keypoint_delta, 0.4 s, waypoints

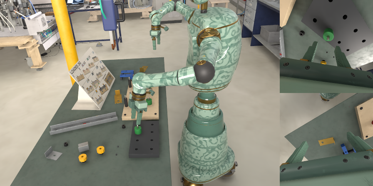R 77 615 1742, -1 100 0, -32 0 -95, 110. L -78 724 980, -19 98 -7, 44 2 -90, 49. Base. Camera 1693, -4 50 86, 100 8 0

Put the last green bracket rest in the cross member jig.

R500500500 L506560502499499496499501496 B500500500
